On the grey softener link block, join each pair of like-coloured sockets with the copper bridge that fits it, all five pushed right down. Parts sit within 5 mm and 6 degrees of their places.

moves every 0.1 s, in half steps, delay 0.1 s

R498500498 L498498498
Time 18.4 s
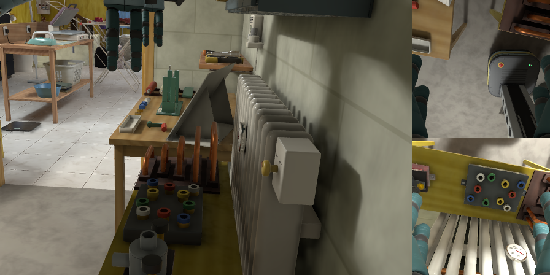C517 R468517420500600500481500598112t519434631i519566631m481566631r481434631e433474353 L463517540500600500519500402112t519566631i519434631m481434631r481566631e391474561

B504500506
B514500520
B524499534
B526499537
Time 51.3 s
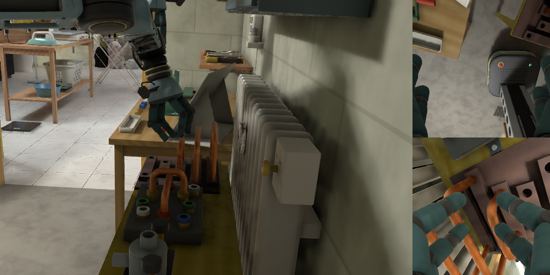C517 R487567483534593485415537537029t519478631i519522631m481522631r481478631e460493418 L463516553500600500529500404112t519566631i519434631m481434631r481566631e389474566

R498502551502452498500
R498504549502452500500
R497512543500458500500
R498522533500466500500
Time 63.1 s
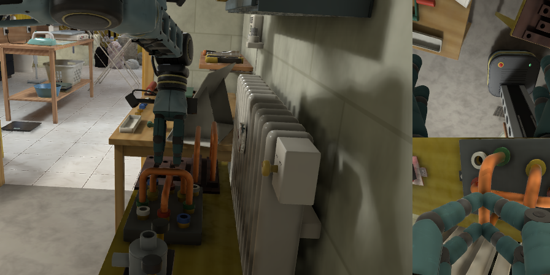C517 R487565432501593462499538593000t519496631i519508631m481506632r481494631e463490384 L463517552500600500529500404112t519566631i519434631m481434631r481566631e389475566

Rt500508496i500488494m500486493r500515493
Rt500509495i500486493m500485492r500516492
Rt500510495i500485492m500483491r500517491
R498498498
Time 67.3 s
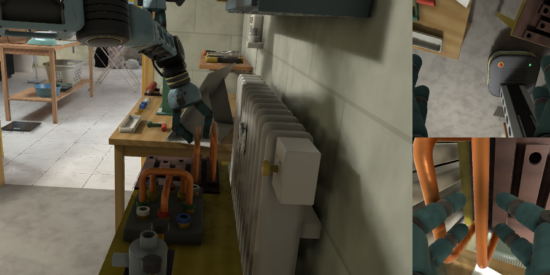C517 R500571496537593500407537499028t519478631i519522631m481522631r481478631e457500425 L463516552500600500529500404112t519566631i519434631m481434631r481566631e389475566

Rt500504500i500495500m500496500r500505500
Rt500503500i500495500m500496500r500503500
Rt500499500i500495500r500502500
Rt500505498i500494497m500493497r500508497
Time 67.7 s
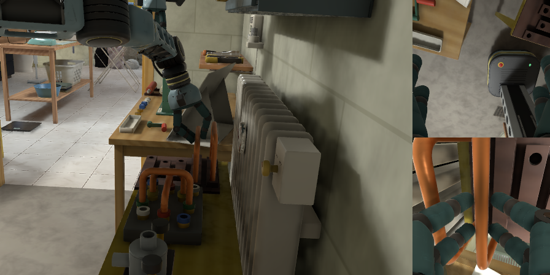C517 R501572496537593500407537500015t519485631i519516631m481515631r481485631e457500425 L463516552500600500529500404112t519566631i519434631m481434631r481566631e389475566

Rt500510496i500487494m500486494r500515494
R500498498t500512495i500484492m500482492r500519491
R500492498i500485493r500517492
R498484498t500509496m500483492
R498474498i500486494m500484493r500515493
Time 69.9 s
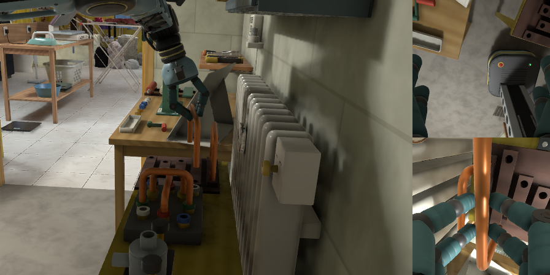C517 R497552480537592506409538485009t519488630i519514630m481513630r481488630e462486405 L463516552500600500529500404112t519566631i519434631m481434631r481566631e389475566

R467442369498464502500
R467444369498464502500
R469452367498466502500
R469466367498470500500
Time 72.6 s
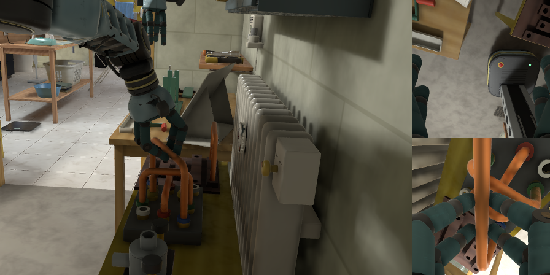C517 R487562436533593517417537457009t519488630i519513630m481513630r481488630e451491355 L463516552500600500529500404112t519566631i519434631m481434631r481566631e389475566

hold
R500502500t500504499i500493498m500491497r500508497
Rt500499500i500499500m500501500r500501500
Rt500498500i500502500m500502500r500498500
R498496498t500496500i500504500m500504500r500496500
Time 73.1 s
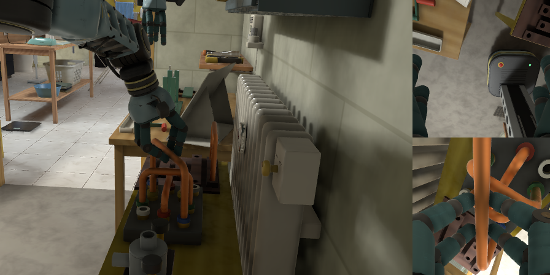C517 R487563436533593517417537457011t519487630i519514631m481514631r481487631e451492355 L463516552500600500529500404112t519566631i519434631m481434631r481566631e389475566

R494486497
R489476493
R487470494t500498500r500497500
R487470492t500498500i500501500m500502500
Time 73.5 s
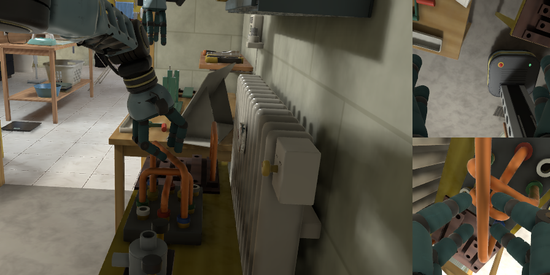C517 R486561435533593517417537457018t519484630i519518631m481517630r481484631e450491354 L463516552500600500529500404112t519566631i519434631m481434631r481566631e389475566

R489480495t500498500i500501500r500497500
Rt500498501
Ri500501501
hold
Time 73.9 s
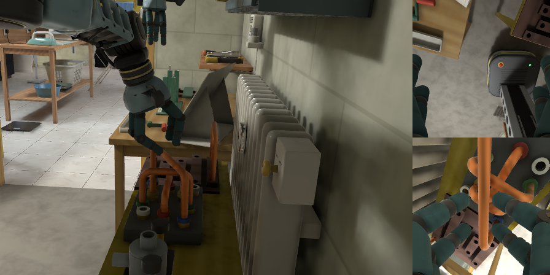C517 R485558435533593517417537457022t519481631i519519631m481519631r481481631e449490353 L463516552500600500529500404112t519566631i519434631m481434631r481566631e389475566

Ri500501500
R498498498m500501501
R498500498502502500500t500505500i500494500m500496501r500504501
R500506500i500495500
R500514500t500505500i500495500m500495500r500504500
R502518502t500505500i500495500m500494500r500505500
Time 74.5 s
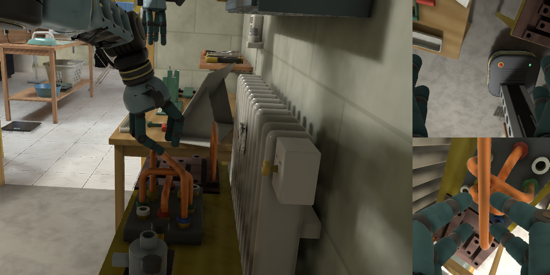C517 R485558435533593517417537458015t519485631i519515631m481516631r481483631e449491352 L463516552500600500529500404112t519566631i519434631m481434631r481566631e389475566

R500518500t500505500i500495500m500494500r500506500
R500514500t500505500i500495500m500494500e505498507
R500512500t500506500i500495500m500494500r500505500
R500508500t500505500i500495500m500494500r500506500
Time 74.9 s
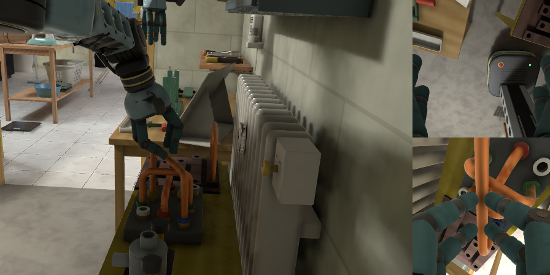C517 R485561435533593517417537458004t519491631i519510631m481510631r481489631e449491353 L463516552500600500529500404112t519566631i519434631m481434631r481566631e389475566

R500508500t500504500i500495500m500495500r500506500
R500514500t500502499i500498499m500498499r500502499
R500518500t500508497i500489495m500488495r500511495
R498522500t500505498i500493497m500493497r500506497
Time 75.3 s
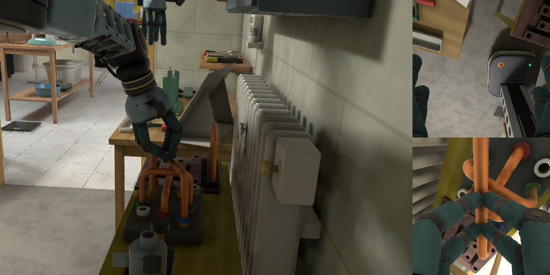C517 R485563435533593517417537458000t519494631i519507631m481506632r481492631e450491354 L463516552500600500529500404112t519566631i519434631m481434631r481566631e389474566

R498522500t500507497i500491496m500490496r500509496
R498522500m500491496
R500518500
R500506500
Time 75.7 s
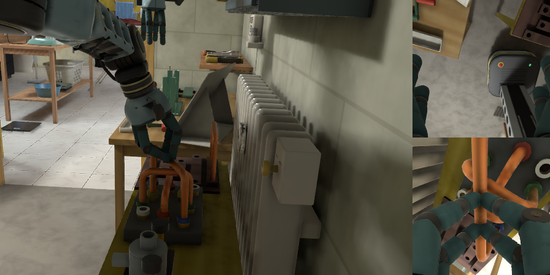C517 R485563435535592517418539458000t519493631i519506631m481505631r481493631e450492354 L463516552500600500529500404112t519566631i519434631m481434631r481566631e389474566

R500492500
R500478498
R498468498
R498470498i500491496m500491496
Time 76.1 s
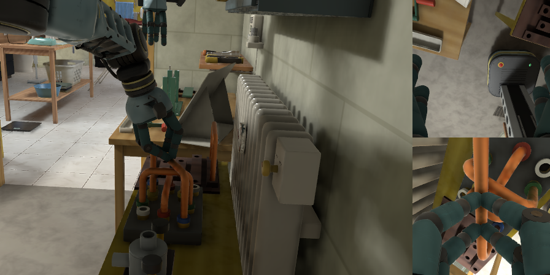C517 R486562435533593517417537458000t519495631i519506631m481505631r481493631e450492354 L464517552499600500529500404112t519566631i519434631m481434631r481566631e389475566

R496480499t500508497i500489495m500489495r500511495
Rt500509496i500488494m500488494r500512494
Ri500487494m500487494r500513494
Rt500510495i500486493m500486493r500514493
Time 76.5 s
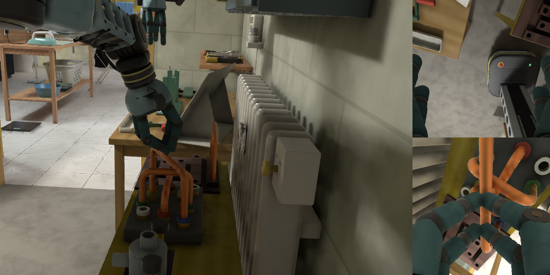C517 R485559435533593517417537458000t519495631i519506631m481505631r481493631e449491353 L463516552500600500529500404112t519566631i519434631m481434631r481566631e389474566

Rt500511495i500484492m500485492r500515492
R498496502
R502488514500504500500t500503497i500492495m500493495r500508495
R510480531500508500500t500490499i500506499m500508499r500494499
R522480562500514500500t500483500i500516500m500518500r500484500
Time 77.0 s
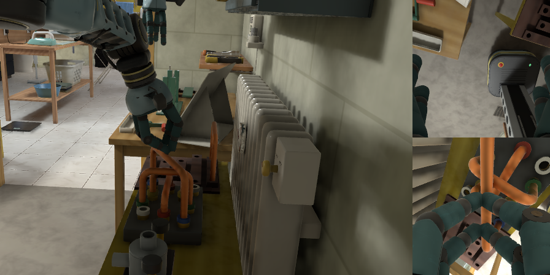C517 R486559436533593517417537459000t519495631i519506631m481505631r481493630e450490354 L463516552500600500529500404112t519566631i519434631m481434631r481566631e389474566

R534488590500520498500t500483501i500517501m500518501r500484501e553478600
R541496616500524498500t500490501m500513501
R545498629500528498500m500505500
R546500635500528500500i500502500
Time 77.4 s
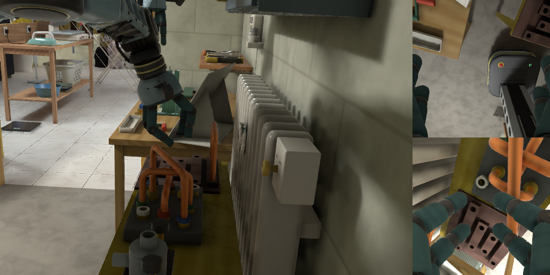C517 R491557447535593513413537466027t519478631i519521631m481521631r481479631e457488367 L463516552500600500529500404112t519566631i519434631m481434631r481566631e389475566

R546500635502530500500
R546502637502530498500
R548502635502530498500t500501500i500499500r500501500
R548502637502528498500
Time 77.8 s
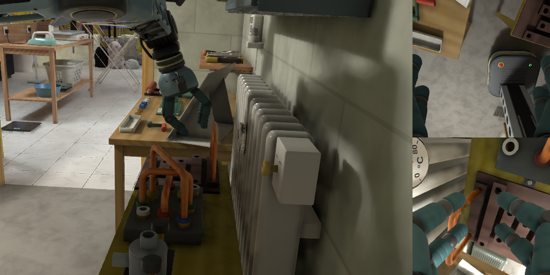C517 R499557468536593507409536481030t519477631i519523631m481523631r481477631e463488391 L463516552500600500529500404112t519566631i519434631m481434631r481566631e389475566

R547502631502528498500
R539512612502524498500
R529522585502518498500
R521532552
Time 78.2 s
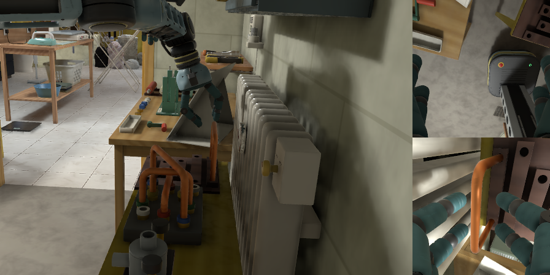C517 R507558489536593501407536495028t519478631i519522631m481523631r481478631e460494418 L463517553500600500529500404112t519566631i519434631m481434631r481566631e389475566

R517536524504506498500
R515534506
R512530498
R508522497500500498500
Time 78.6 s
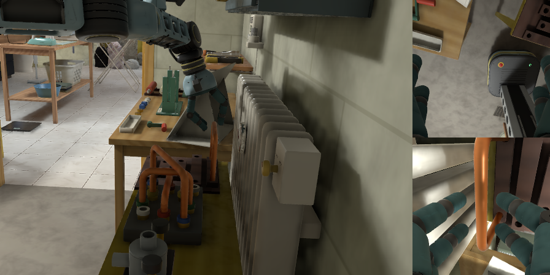C517 R510563496536593500407536500028t519478631i519522631m481523631r481478631e455499428 L463516552500600500529500404112t519566631i519434631m481434631r481566631e389475566

R504514498
hold
hold
R499500496
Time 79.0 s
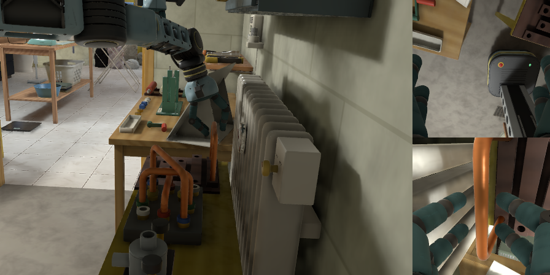C517 R511566496537593500407537500028t519478631i519522631m481523631r481478631e455501430 L463516553500600500529500404112t519566631i519434631m481434631r481566631e389475566

hold
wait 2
R498500496t500505500i500494500m500495500r500505500
R499502496i500490500m500490500r500509500
Rt500505500i500495500m500493500r500504500
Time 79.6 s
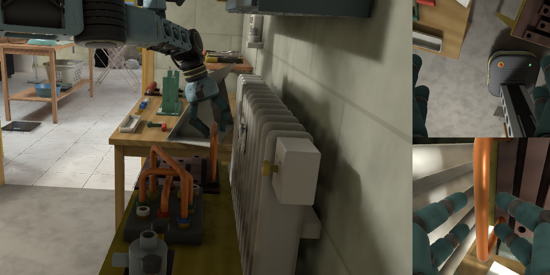C517 R511566496537593500407537500023t519481631i519520631m481521631r481480631e455501430 L463516552500600500529500404112t519566631i519434631m481434631r481566631e389475566

Rt500505500i500495500m500495500r500505500
Rt500503499i500497499m500497499r500503499
Rt500508497i500487495m500488495r500513495
Rt500502499i500497499m500497499r500503499
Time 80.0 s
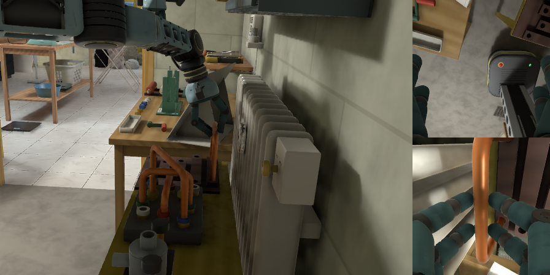C517 R511567496537593500407537500012t519486631i519514631m481514631r481486631e455502430 L463516552500600500529500404112t519566631i519434631m481434631r481566631e389475566

R498496496t500506498i500490497m500490497r500509497
R498490496t500511496i500483493m500483493r500516493
R498484496t500514494i500479490m500480490r500520491
R498474496t500512495i500481491m500481491r500519491
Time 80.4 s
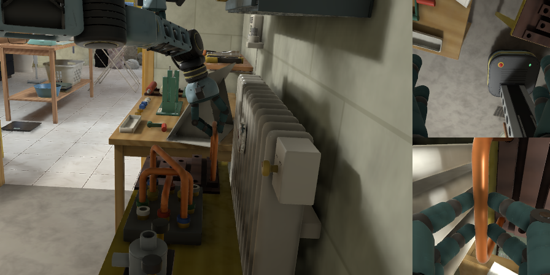C517 R511566496537593500407537500009t519487630i519512631m481512630r481487630e455501430 L463516552500600500529500404112t519566631i519434631m481434631r481566631e389475566

R498468496i500482491m500483492r500517492
R498466496t500510496i500483492m500484493r500516493
R498470496i500484492r500515493
Rt500509496m500485493
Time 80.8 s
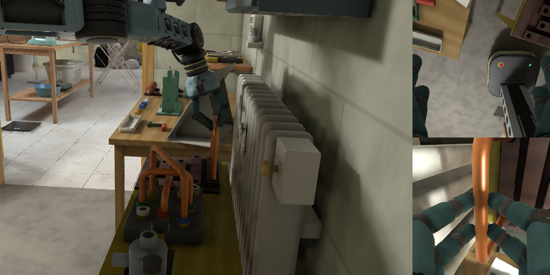C517 R512562496537593500407537500009t519487630i519512630m481512630r481487630e455499429 L463516552500600500529500404112t519566631i519434631m481434631r481566631e389475566

R496488499i500485493r500514494
hold
hold
R498498496
Rt500510496i500484493r500515493
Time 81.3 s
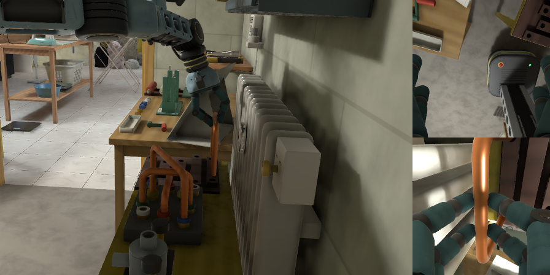C517 R511560496537593500407537500009t519487630i519512630m481512630r481487630e455498429 L463516552500600500529500404112t519566631i519434631m481434631r481566631e389475566

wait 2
R497478494
R495454491502502500500
R489422477502506500500
R484400458502512500500
R473394433500522500500
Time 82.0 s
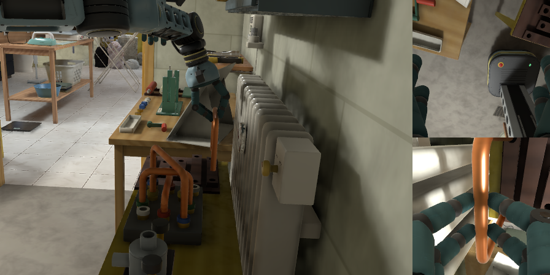C517 R511555495537593500407537501009t519487630i519512630m481512630r481487630e456495427 L463517553500600500529500404112t519566631i519434631m481434631r481566631e389475566

R466400410500528500500
R458416391500536500500e520436403
R454430379500540502500e513440394
R451442371498542502500e507450394
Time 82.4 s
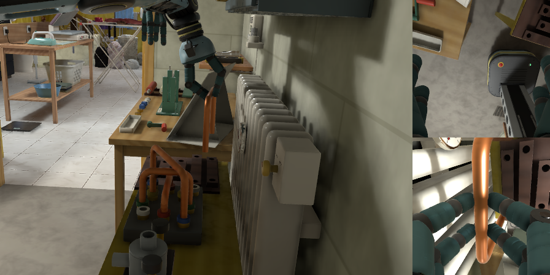C517 R507540483538593496408538513009t519487630i519512630m481512630r481487630e460484413 L463516552500600500529500404112t519566631i519434631m481434631r481566631e389475566

R449450367498544502500
R448456365498544502500
R448462364500546502500
R448478364500546502500
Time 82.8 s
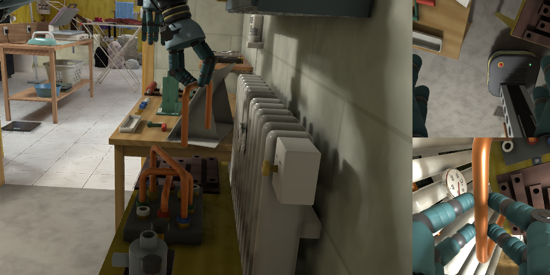C517 R499531463535593488414538534009t519487630i519512630m481512630r481487630e461477396 L463516552500600500529500404112t519566631i519434631m481434631r481566631e389474566

R449502369498544502500
R457546389498538502500
R467584414498530502500
R479614446
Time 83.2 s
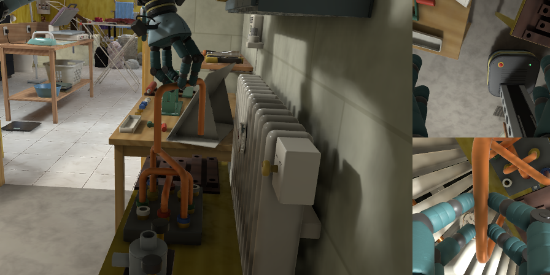C517 R491531443532593480424537553009t519487630i519512630m481512630r481487630e458476379 L463516552500600500529500404112t519566631i519434631m481434631r481566631e389474566

R488622471
R492608487e510538503
R493584495
R496550497
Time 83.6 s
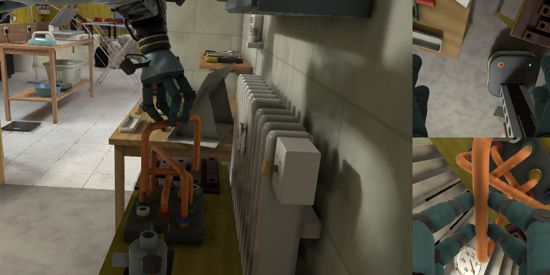C517 R489549436529593477428537559009t519487630i519512630m481512630r481487630e459484375 L463516552500600500529500404112t519566631i519434631m481434631r481566631e389474566

hold
Rt500509497m500484493
hold
hold
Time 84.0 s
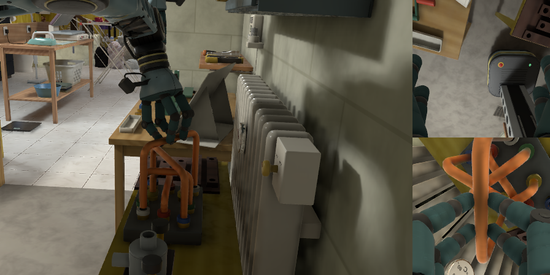C517 R489556436529593477428537558009t519487630i519512630m481512630r481487630e460486375 L463516552500600500529500404112t519566631i519434631m481434631r481566631e389474566

R498500500500502500500
R498502500i500485493m500485493r500514494
R498504500
R498506500t500508497m500486494r500513494
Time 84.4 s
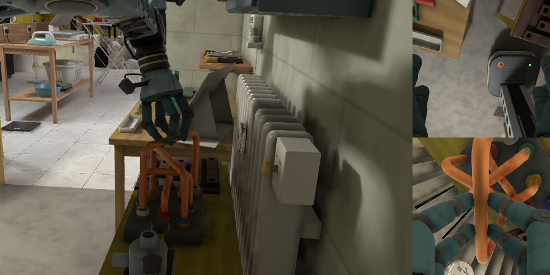C517 R489556436529593477428537559009t519487630i519512630m481512630r481487630e460486375 L463516552500600500529500404112t519566631i519434631m481434631r481566631e389474566

R498506500i500486493
R498506498
R498506498i500486494
R498506498
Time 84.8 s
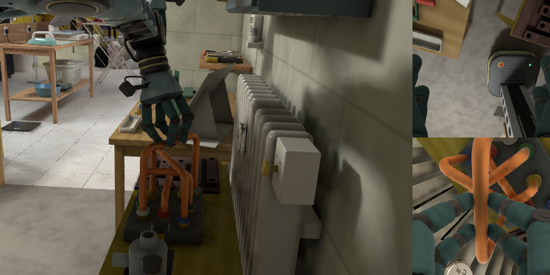C517 R489557436529593477428537559009t519487630i519512630m481512630r481487630e460486376 L463516552500600500529500404112t519566631i519434631m481434631r481566631e389474566

hold
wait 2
R498502498t500506498i500489496m500489496r500510496
Rt500502500i500496499m500496499r500503499
Rt500499500i500501500m500501500r500499500
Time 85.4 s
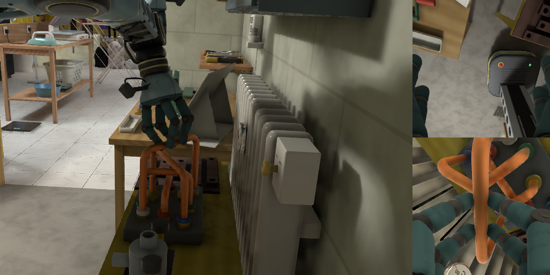C517 R489558436529593477428537559010t519487630i519513630m481513630r481487630e460487376 L463516552500600500529500404112t519566631i519434631m481434631r481566631e389474566

R498496498t500497500i500503500m500503500r500497500
R496488501t500496500i500504500m500504500r500496500
R492478503t500497500
R491470505t500498500i500503500m500503500
R491470505t500498500i500503500r500498500
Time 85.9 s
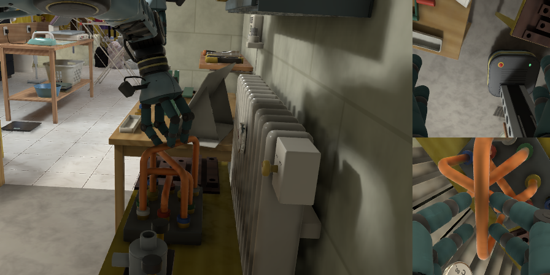C517 R488557436529593477428537559017t519483631i519516631m481516631r481483630e460486376 L463516552500600500529500404112t519566631i519434631m481434631r481566631e389474566

R492478503m500502500
hold
hold
Rm500501500
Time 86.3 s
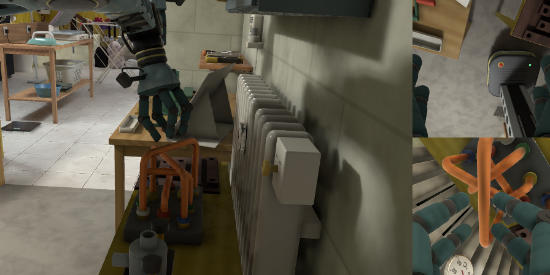C517 R487553437529593477428537559022t519481631i519519631m481519631r481481631e460485376 L463516552500600500529500404112t519566631i519434631m481434631r481566631e389474566

hold
hold
hold
hold
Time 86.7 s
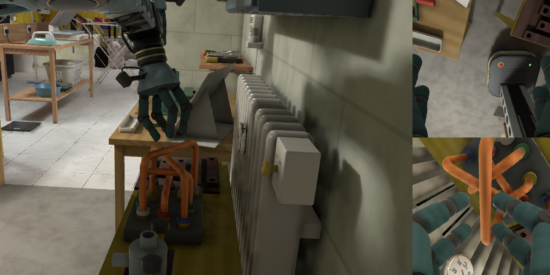C517 R487553437529593477428537559022t519481631i519519631m481519631r481481631e460485376 L463516552500600500529500404112t519566631i519434631m481434631r481566631e389474566

hold
R500508498t500504500i500496500m500496500r500504500
R500514498
R500518498498498500500t500504500i500496500m500496500
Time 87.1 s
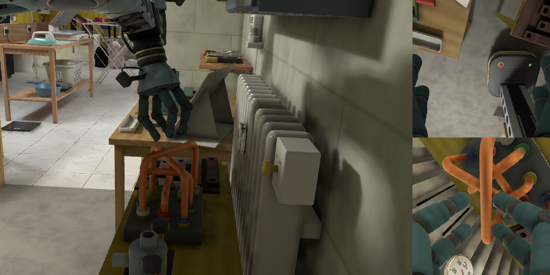C517 R487553437529593477428537559021t519482631i519519631m481519631r481482631e460485376 L463516552500600500529500404112t519566631i519434631m481434631r481566631e389474566

R500516498t500504500i500496500m500496500r500504500
R500514500t500504500i500496500m500496500
R500512500t500504500i500496500m500496500r500504500
R498510498t500504500i500496500m500496500r500504500
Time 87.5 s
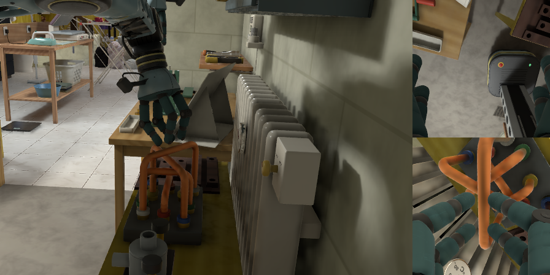C517 R487556437529593476428537558011t519487631i519514631m481514631r481486631e460486377 L463516552500600500529500404112t519566631i519434631m481434631r481566631e389474566

R498510498t500504500i500496500m500496500
R500512498t500504500i500496500m500496500r500504500
R500518498t500504500i500496500m500496500
R500520498t500504500i500496500m500496500r500504500
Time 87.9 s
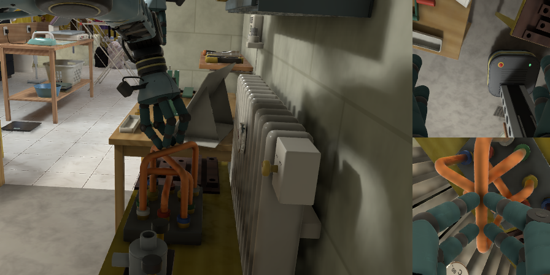C517 R487558437529593476428537558001t519492631i519509631m481509631r481490631e461487377 L463516552500600500529500404112t519566631i519434631m481434631r481566631e389474566

R500520498i500496500m500496500r500504500
R499520496t500506497i500493497m500493497r500507497
R499518496i500493496
R501506496
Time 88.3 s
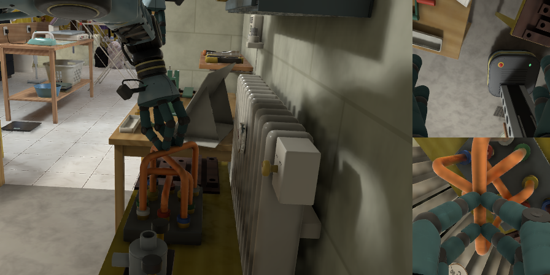C517 R487559437529593476428538558000t519492631i519506631m481506631r481492631e461488378 L463516552500600500529500404112t519566631i519434631m481434631r481566631e389474566

R499490496
R499476496
R499466496502500500500
R498468498i500493497m500493497r500507497
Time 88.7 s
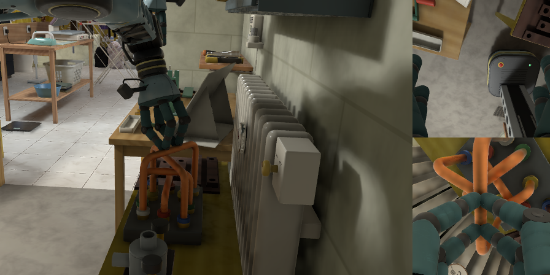C517 R488558437529593476428537558000t519494630i519506630m481506630r481493630e461487377 L463517552499600500529500404112t519566631i519434631m481434631r481566631e389475566

R496480499t500506497i500491496m500492496r500508496
Rt500507497i500490495m500491495r500509495
Rt500508497i500489495m500490495r500511495
Rt500508496i500488494m500489494r500512494
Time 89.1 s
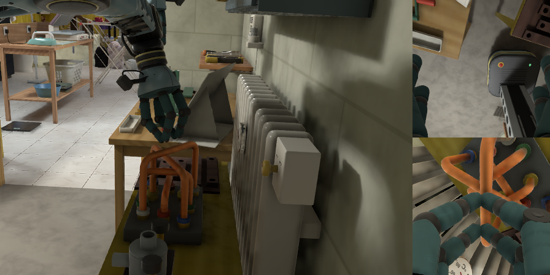C517 R487554437529593477428537558000t519494630i519506630m481505630r481493630e460486376 L463516552500600500529500404112t519566631i519434631m481434631r481566631e389474566

Rt500509496i500487494m500488494r500513494
R498496498i500487493
R494486501t500499498i500496497m500497497r500503497
R491472505t500483501i500515501m500515501r500485501
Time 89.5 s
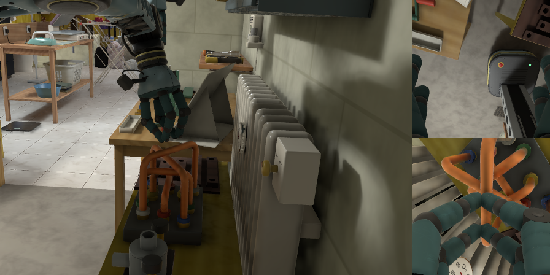C517 R487554437529593477428537558000t519495630i519506630m481505630r481494630e460486376 L463516552500600500529500404112t519566631i519434631m481434631r481566631e389474566

R483450512t500476501i500527501m500528501r500473501e497474510
R478432517t500475502i500527502m500527502r500474502e496466513
R472422520t500485500e494462515
R472420518i500508500m500508500r500493500
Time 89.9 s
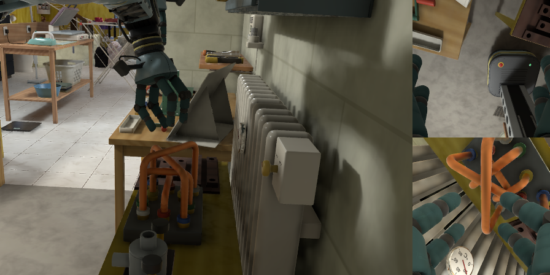C517 R485546439529593477428537558043t519470631i519529631m481529631r481471631e460483377 L463516552500600500529500404112t519566631i519434631m481434631r481566631e389474566

R476430515
R481446510t500501500i500501500m500500499
R489468505t500501500m500499500
R494484503i500499500
